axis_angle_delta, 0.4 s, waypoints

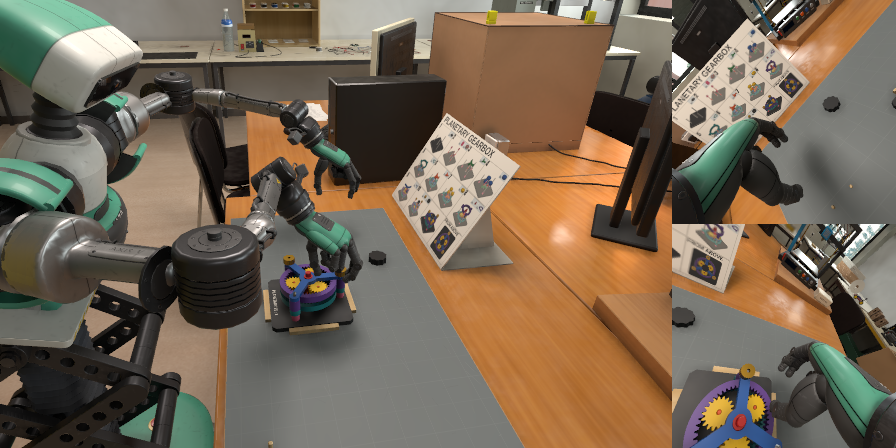R 532 -46 851, 1 0 -100, 91 -41 1, 44, tips 13 18 124, 24 77 125, 6 76 125, -10 41 60, -22 40 55. L 596 297 861, 0 0 -100, -96 28 0, 67, tips 15 -6 124, 24 -88 125, 6 -87 125, -10 -40 66, -21 -39 60. Base. Camera 401 -784 1377, 16 86 -49, 98 -17 2

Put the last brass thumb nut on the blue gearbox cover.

right position: -4.4 -7.9 -0.1; rotation: 0.00 0.02 1.00 25.8; gripper: 4.7; thumb: 0.2 -0.2 0.1; index: 0.0 0.1 0.0; middle: 0.0 0.2 0.1; ring: 0.0 -0.2 0.4; little: 0.0 0.0 0.3
left position: 0.0 0.0 0.0; gripper: 6.6; thumb: 0.0 0.0 0.0; index: 0.0 0.0 0.0; middle: 0.0 0.0 0.0; ring: 0.0 0.0 0.0; little: 0.0 0.0 0.0
base: 0.0 0.0 0.0
